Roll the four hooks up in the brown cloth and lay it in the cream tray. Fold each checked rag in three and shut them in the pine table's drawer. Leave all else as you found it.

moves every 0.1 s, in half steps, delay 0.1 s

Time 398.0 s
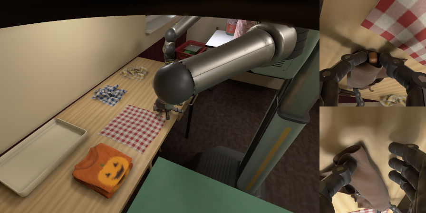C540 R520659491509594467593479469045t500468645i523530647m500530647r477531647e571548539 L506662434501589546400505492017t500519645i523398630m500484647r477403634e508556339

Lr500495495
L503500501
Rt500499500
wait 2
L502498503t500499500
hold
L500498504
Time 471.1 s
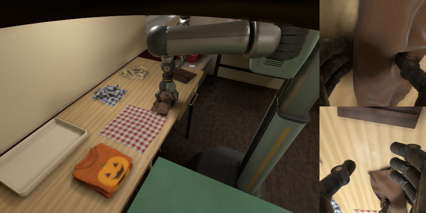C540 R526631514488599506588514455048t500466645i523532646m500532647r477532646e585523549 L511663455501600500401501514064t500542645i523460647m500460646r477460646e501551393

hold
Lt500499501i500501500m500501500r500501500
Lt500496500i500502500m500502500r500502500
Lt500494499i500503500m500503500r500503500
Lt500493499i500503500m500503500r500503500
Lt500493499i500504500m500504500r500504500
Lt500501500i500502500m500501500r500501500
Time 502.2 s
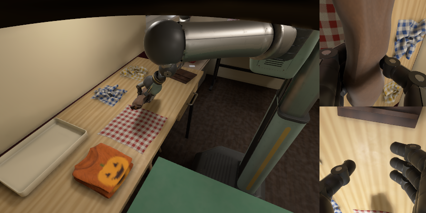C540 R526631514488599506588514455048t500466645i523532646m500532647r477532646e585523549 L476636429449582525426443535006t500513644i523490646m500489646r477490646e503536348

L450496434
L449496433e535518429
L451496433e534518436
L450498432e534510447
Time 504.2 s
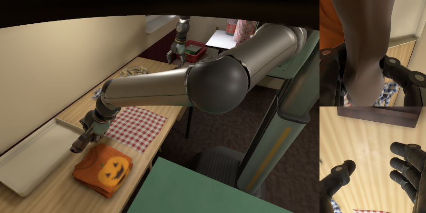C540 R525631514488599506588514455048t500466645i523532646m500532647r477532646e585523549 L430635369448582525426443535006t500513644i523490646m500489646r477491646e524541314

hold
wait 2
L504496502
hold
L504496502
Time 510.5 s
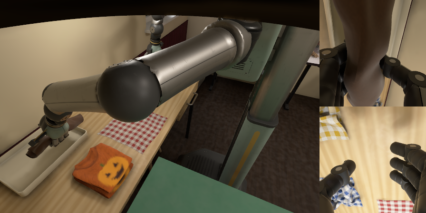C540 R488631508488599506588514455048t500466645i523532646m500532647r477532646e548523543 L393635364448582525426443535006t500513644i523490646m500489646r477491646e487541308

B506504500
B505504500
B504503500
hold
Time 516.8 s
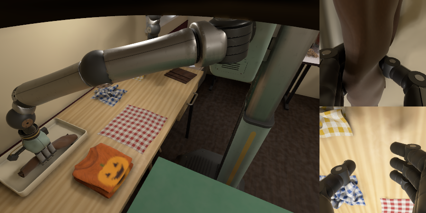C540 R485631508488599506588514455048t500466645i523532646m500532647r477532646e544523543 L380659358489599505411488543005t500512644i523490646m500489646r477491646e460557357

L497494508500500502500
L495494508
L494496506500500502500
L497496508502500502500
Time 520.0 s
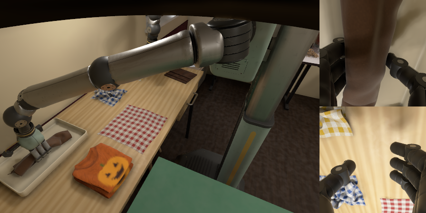C540 R485631508488599506588514455048t500466645i523532646m500532647r477532646e544522543 L369659363480598510412478542030t500525645i523477647m500477647r477477646e461565366

hold
hold
L508496501
L508494501
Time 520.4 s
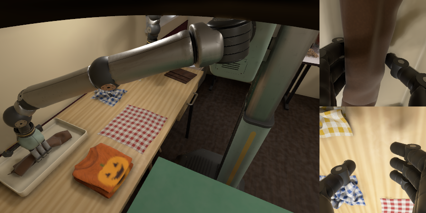C540 R485631508488599506588514455048t500466645i523532646m500532647r477532646e544522543 L369659363480598510412478543031t500525645i523476647m500476647r477476646e461565366

L508494501
hold
hold
hold
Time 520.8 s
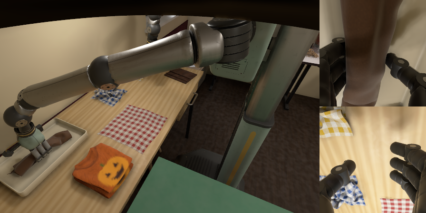C540 R485631508488599506588514455048t500466645i523532646m500532647r477532646e544522543 L369659363480598510412478543031t500525645i523476647m500476647r477476646e461564366

Lt500502500i500498500m500498500r500498500
L510494499
Lt500504500i500496500m500496500r500496500
Lt500501500i500499500m500499500r500499500
L510496501500500498500t500504500i500496500m500496500r500496500
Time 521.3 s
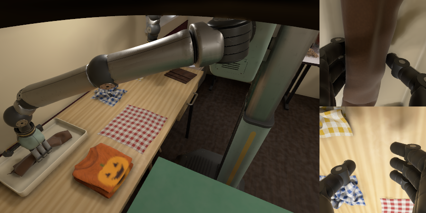C540 R485631508488599506588514455048t500466645i523532646m500532647r477532646e544522543 L370659363480598510412478542035t500527645i523474647m500474647r477474646e461563365

L510496499t500501500i500499500m500499500r500499500
L510496499t500505500i500496500m500495500r500495500
L510494499498500500500t500501500i500499500m500499500r500499500
L510494499t500504500i500496500m500496500r500496500
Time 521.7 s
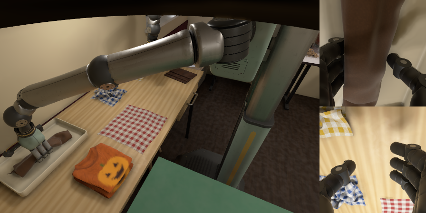C540 R485631508488599506588514455048t500466645i523532646m500532647r477532646e544522543 L370659363481598509412479542040t500530645i523471647m500472647r477472647e461563365

Lt500501500i500499500m500499500r500499500
L508494499500500498500t500505500i500496500m500496500r500496500
L508494499t500501500i500499500m500499500r500499500
L510496499t500505500i500496500m500496500r500496500
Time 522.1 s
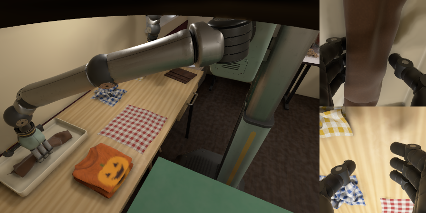C540 R485631508488599506588514455048t500466645i523532646m500532647r477532646e544522543 L371659363482598509412480543046t500532645i523469647m500469647r477469647e461563365

Lt500501500i500499500m500499500r500499500
L510494499t500505500i500496500m500496500r500496500
L510494499500500498500t500501500i500499500m500499500r500499500
Lt500505500i500496500m500496500r500496500
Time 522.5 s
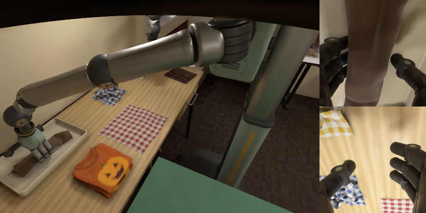C540 R485631508488599506588514455048t500466645i523532646m500532647r477532646e544522543 L371659363483598509412481543052t500536645i523466647m500466647r477466647e461563365

L508496501t500501500i500499500m500499500r500499500
L510496499498500500500t500505500i500495500m500495500r500496500
Lt500507500i500493500m500493500r500493500
Lt500509500i500491500m500491500r500491500
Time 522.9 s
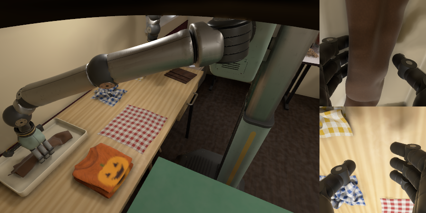C540 R485631508488599506588514455048t500466645i523532646m500532647r477532646e544522543 L372659362483598508412482543058t500539645i523463647m500463647r477463647e461563365

hold
hold
hold
hold
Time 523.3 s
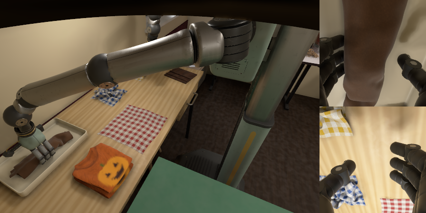C540 R485631508488599506588514455048t500466645i523532646m500532647r477532646e544522543 L372659362484598508411482543072t500546645i523456647m500456647r477456647e461563365

L510494499t500502500i500498500m500498500r500498500
L512494499
L512494497t500504500i500496500m500496500r500496500
L512494497t500502500i500498500m500499500r500499500
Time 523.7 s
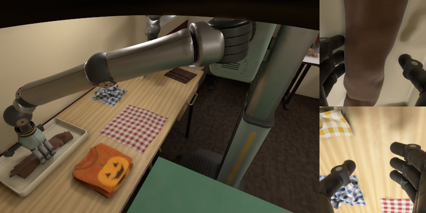C540 R485631508488599506588514455048t500466645i523532646m500532647r477532646e544522543 L372658362483598508412482543075t500547645i523454647m500454647r477454647e460561364

L512492497t500505500i500496500m500496500r500496500
L510488499
L510484497i500497500e500502504
L510480499t500500499i500500499m500500499r500499500e500500504
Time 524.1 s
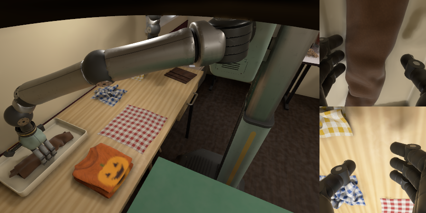C540 R485631508488599506588514455048t500466645i523532646m500532647r477532646e544522543 L374657361483598508412482543083t500551645i523450647m500450647r477450647e460558360

L510476499t500499500i500501500m500501500r500501500e498484492
L508472499500500502500t500497500r500502500e499472478
L508466499502500504500i500501500m500501500r500501500e500472470
L508462501502500504500t500494500i500503500m500503500r500502500
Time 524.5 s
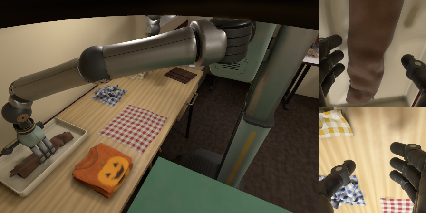C540 R485631508488599506588514455048t500466645i523532646m500532647r477532646e544522543 L374653361483598508412481543082t500551645i523451647m500451646r477451647e460553357

L510462501502500504500t500498500r500503500
L510464501502500504500t500499500i500501500m500501500r500501500
L514466499502500504500t500497500i500503500m500503500r500503500
L520468499502500506500t500499500i500503500m500503500
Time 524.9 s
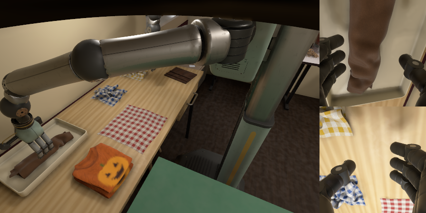C540 R485631508488599506588514455048t500466645i523532646m500532647r477532646e544522543 L375646361480597510412477542077t500548645i523453647m500453646r477453647e461546347

L528468496504500508500t500497500i500505500m500505500r500505500
L536468496504500508500t500497500i500505500m500505500r500505500
L538468496504500508500i500505500m500505500r500505500
L538472496504500508500t500496500i500505500m500505500r500505500
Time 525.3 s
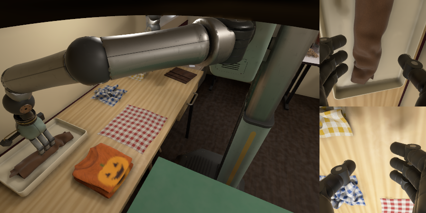C540 R485631508488599506588514455048t500466645i523532646m500532647r477532646e544522543 L380640361475596512414472542071t500546645i523457646m500457646r477457647e466540333

L534476498504500506500t500496500i500505500m500505500r500505500
L528480498502500506500t500495500i500505500m500505500r500505500
L516488499t500495500r500504500
Lt500499500i500501500m500500501r500501500
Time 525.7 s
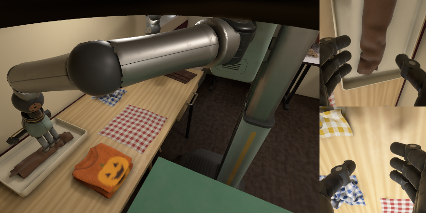C540 R485631508488599506588514455048t500466645i523532646m500532647r477532646e544523543 L387635360470594514415466541062t500542645i523462647m500462646r477462647e472538321

Lt500496500i500502500m500502500r500502500
Lt500499500i500501500m500501500r500501500
Lt500498500
hold
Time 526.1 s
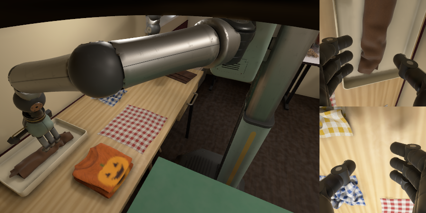C540 R485631508488599506588514455048t500466645i523532646m500532647r477532646e544523543 L387634360469594515415466541056t500538645i523465647m500465647r477464647e473538320

L502498500
L500498500t500499500
hold
L502498502
hold
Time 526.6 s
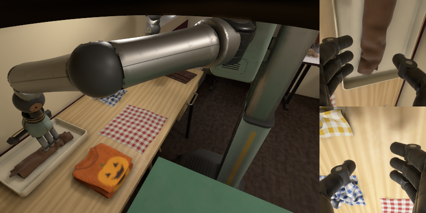C540 R485631508488599506588514455048t500466645i523532646m500532647r477532646e544523543 L387635360469594515415466541055t500538645i523465647m500465647r477464647e472538321

hold
R498500498498500498500 L513496517500500498500t500499500
R494502494 L524498533498500494500
R490506493498498498500 L529498544496500494500r500501500
R488506493496498496500 L535498552496500492500
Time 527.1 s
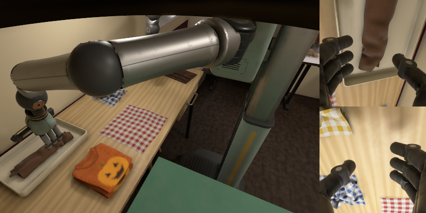C540 R484631507489599505588512455048t500466645i523532646m500532647r477532646e543523542 L389635363471595514414468541055t500537645i523465647m500465647r477464647e472538322

R487506491 L540498556498500492500
R485506489496500498500 L542498559498500492500t500499500i500501500m500501500r500501500
R485506487496500496500 L544498561496500492500t500496500i500502500m500502500r500502500
R483506489496498496500 L546498565496500494500t500499500i500501500m500501500r500501500e482490535
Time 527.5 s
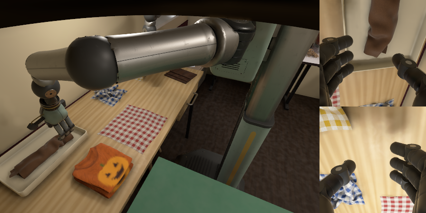C540 R480633504492600502589508455048t500466645i523532646m500532647r477532646e539525539 L398635377477597511413475542054t500537645i523465647m500465647r477465647e469537327

R481508487496498498500 L546498569496500494500t500497500i500502500m500502500r500502500
R481508487496500498500 L546498569498500492500t500500499i500501500m500501500r500501500
R481508487 L547498571498500492500
R481508487498498498500 L546500569496500492500
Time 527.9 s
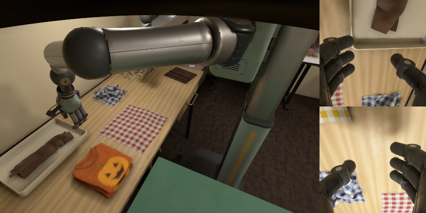C540 R476635502494600499589505456048t500466645i523532646m500532647r477532646e536527537 L406635390482598509412480542051t500535645i523466647m500466647r477466647e466535333

R481510485496498496500 L544500569496500492500
R483510487496500496500 L542500565498500492500
R483510487498500498500 L540500562498500492500t500499501
R483510487498498498500 L538500558498500492500e485496555
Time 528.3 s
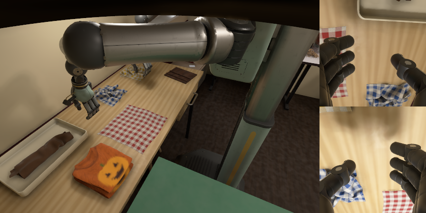C540 R471637498497600496590501456048t500466645i523532646m500532647r477532646e530530531 L416636406488599506411487543051t500535644i523466647m500466647r477466647e461536346

R483510487496498496500 L533502554498502492500
R481510485496500496500 L529506554498502492500
R479514485496500498500 L529512554499500490500
R479516483496500498500 L530516556499500490500
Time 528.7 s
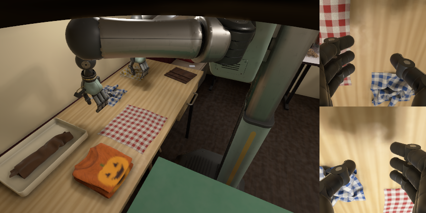C540 R467640495499600494590498457048t500466645i523532646m500532647r477532646e527532528 L422637417493600504410492543050t500534645i523466647m500466647r477466647e459535354

R479516483496500498500 L529518552498500492500
R479516481496500498500 L531522554498500492500
R481516485498500498500 L529524550499500492500
R479518483498498496500 L527524552499500492500
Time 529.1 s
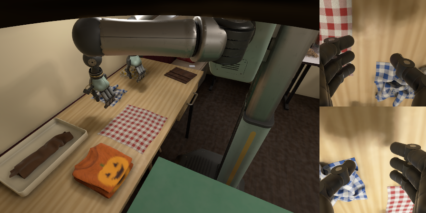C540 R461644491501600491590495457048t500466645i523532646m500532647r477532646e521537521 L429642430501600503410500543050t500534645i523466647m500466647r477466647e458540369

R479518483496500496500 L525526549499500492500
R481516483496500498500 L525526547499502490500
R483514487496500498500 L523522541499502492500
R485514487496500498500 L522520539499500492500
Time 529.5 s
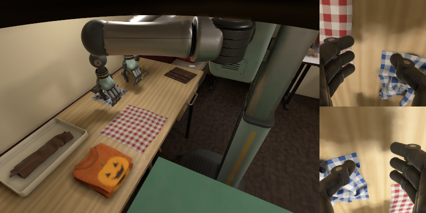C540 R457648488504599488590491458048t500466645i523532646m500532647r477532646e518541515 L434647439507600502410506544050t500534645i523466647m500466647r477466647e458544378

R487510489498500498500 L520518533499500492500
R491508491498498498500 L516514527499500492500
R496504494498498498500 L511506515
hold
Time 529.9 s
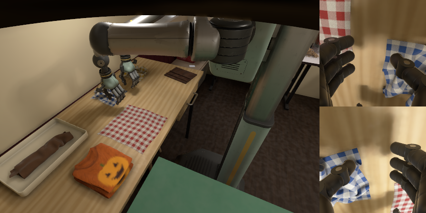C540 R453651486506599486590488458048t500466645i523532646m500532647r477532646e515544509 L438651447514599501411512544050t500534645i523466647m500466647r477466647e460548387

hold
hold
L502498500
R502498500
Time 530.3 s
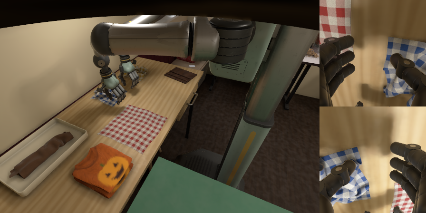C540 R453651485507599485590488459048t500466645i523532646m500532647r477532646e515545508 L438652447514599501411512544050t500534645i523466647m500466647r477466647e460548388

R502502500 L502502500
R504508500 L504508498
R506514500 L504514498
R506518498 L504518498
